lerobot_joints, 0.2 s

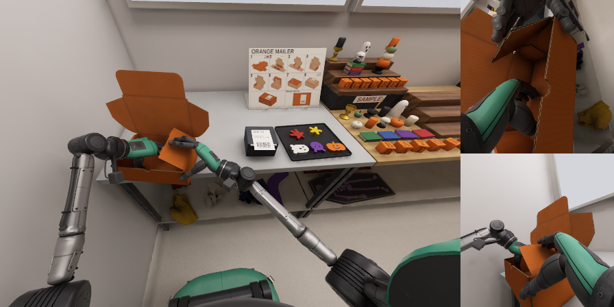R joints 16 16 -34 99 116 -23 -54, 476 95 899, 13 94 -32, 70 14 70, 96, tips 17 -15 122, 21 105 124, 4 106 126, -11 108 121, -28 103 103. L joints 24 15 0 101 40 -83 -60, 548 208 819, 26 12 -96, -47 88 -2, 64, tips 15 -7 125, 20 -85 126, 4 -87 126, -12 -88 122, -27 -90 109. Torso joints 230. Base. Head -9 40. Camera 141 -14 1279, 66 -12 -74, -15 -99 2
{"right_j1.pos": 16.3, "right_j2.pos": 16.5, "right_j3.pos": -33.7, "right_j4.pos": 99.3, "right_j5.pos": 116.3, "right_j6.pos": -22.6, "right_j7.pos": -54.2, "right_grip.pos": 100, "right_thumb_x.pos": 16.7, "right_thumb_y.pos": -15.1, "right_thumb_z.pos": 122.1, "right_index_x.pos": 21.0, "right_index_y.pos": 105.5, "right_index_z.pos": 124.3, "right_middle_x.pos": 4.2, "right_middle_y.pos": 106.4, "right_middle_z.pos": 125.8, "right_ring_x.pos": -11.3, "right_ring_y.pos": 107.7, "right_ring_z.pos": 121.4, "right_little_x.pos": -27.6, "right_little_y.pos": 103.3, "right_little_z.pos": 102.8, "left_j1.pos": 24.3, "left_j2.pos": 14.7, "left_j3.pos": -0.4, "left_j4.pos": 101.1, "left_j5.pos": 40.1, "left_j6.pos": -83.0, "left_j7.pos": -59.5, "left_grip.pos": 67, "left_thumb_x.pos": 15.4, "left_thumb_y.pos": -6.8, "left_thumb_z.pos": 125.0, "left_index_x.pos": 20.0, "left_index_y.pos": -85.1, "left_index_z.pos": 126.1, "left_middle_x.pos": 4.2, "left_middle_y.pos": -87.3, "left_middle_z.pos": 125.5, "left_ring_x.pos": -12.1, "left_ring_y.pos": -88.1, "left_ring_z.pos": 121.8, "left_little_x.pos": -27.2, "left_little_y.pos": -89.5, "left_little_z.pos": 109.0, "t1.pos": 229.5, "forward.pos": 0.0, "left.pos": 0.0, "turn_left.pos": 0.0, "pan.pos": -9.0, "tilt.pos": 39.8}

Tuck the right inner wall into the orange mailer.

{"right_j1.pos": 16.2, "right_j2.pos": 15.2, "right_j3.pos": -32.7, "right_j4.pos": 98.5, "right_j5.pos": 114.4, "right_j6.pos": -23.6, "right_j7.pos": -53.1, "right_grip.pos": 94, "right_thumb_x.pos": 11.7, "right_thumb_y.pos": -9.1, "right_thumb_z.pos": 123.1, "right_index_x.pos": 21.7, "right_index_y.pos": 106.4, "right_index_z.pos": 123.6, "right_middle_x.pos": 3.8, "right_middle_y.pos": 106.5, "right_middle_z.pos": 125.7, "right_ring_x.pos": -14.1, "right_ring_y.pos": 106.6, "right_ring_z.pos": 122.1, "right_little_x.pos": -27.8, "right_little_y.pos": 104.9, "right_little_z.pos": 102.4, "left_j1.pos": 24.6, "left_j2.pos": 14.7, "left_j3.pos": -1.4, "left_j4.pos": 99.5, "left_j5.pos": 39.4, "left_j6.pos": -83.0, "left_j7.pos": -59.8, "left_grip.pos": 74, "left_thumb_x.pos": 16.6, "left_thumb_y.pos": -5.3, "left_thumb_z.pos": 125.0, "left_index_x.pos": 26.0, "left_index_y.pos": -94.1, "left_index_z.pos": 125.1, "left_middle_x.pos": 4.2, "left_middle_y.pos": -87.5, "left_middle_z.pos": 125.5, "left_ring_x.pos": -12.1, "left_ring_y.pos": -88.3, "left_ring_z.pos": 121.8, "left_little_x.pos": -27.7, "left_little_y.pos": -89.4, "left_little_z.pos": 108.7, "t1.pos": 228.3, "forward.pos": 0.0, "left.pos": -0.1, "turn_left.pos": 0.0, "pan.pos": -8.9, "tilt.pos": 39.7}
